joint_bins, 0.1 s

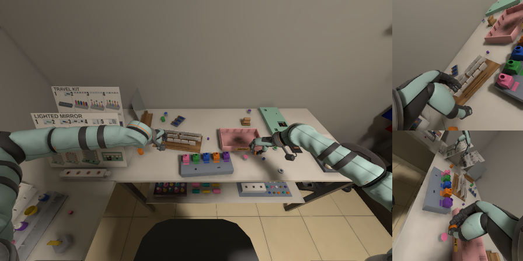R joints 25 64 -31 101 104 -65 -16, 441 -284 143, -1 0 -100, 53 85 -1, 5, tips 13 31 104, 21 47 106, 6 49 105. L joints 64 61 -76 119 59 -75 96, 460 157 183, 1 0 -100, -98 18 -1, 43, tips 13 -11 105, 20 -67 106, 6 -67 105. Torso joints 342. Base. Head 0 45. Camera 94 -1 672, 68 0 -74, 0 -100 0

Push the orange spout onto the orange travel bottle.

136 120 120 131 116 127 143 0 128 128 128 128 128 128 128 128 128 128 128 128 128 128 128 128 139 128 128 128 128 128 128 128 128 128 128 128 128 128 128 128
